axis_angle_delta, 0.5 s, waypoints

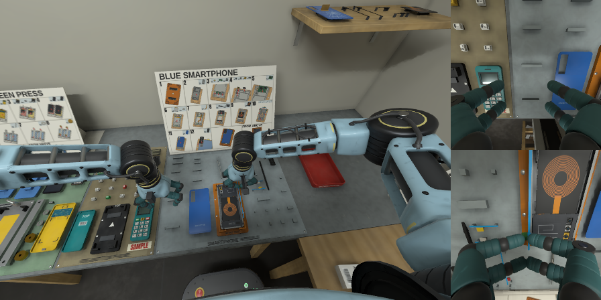R 430 -100 37, 6 0 -100, 2 100 0, 3, tips 18 -9 109, 19 10 110, -19 7 108, -19 -6 108. L 380 157 75, 0 0 -100, -1 -100 0, 60, tips 19 38 120, 19 -38 120, -19 -38 120, -19 38 120. Base. Head -8 50. Camera 130 -10 600, 64 -8 -77, -13 -99 0

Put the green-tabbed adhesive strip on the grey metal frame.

right position: -0.8 0.4 -0.8; rotation: 0.24 0.97 0.11 0.4; gripper: 0.0; thumb: 0.0 0.3 -0.2; index: 0.0 -0.5 -0.3; middle: 0.0 -0.2 -0.1; ring: 0.0 0.2 -0.1
left position: 0.0 0.0 0.0; rotation: 0.99 -0.11 -0.01 0.1; gripper: 6.0; thumb: 0.0 0.0 0.0; index: 0.0 0.0 0.0; middle: 0.0 0.0 0.0; ring: 0.0 0.0 0.0
base: 0.0 0.0 0.0
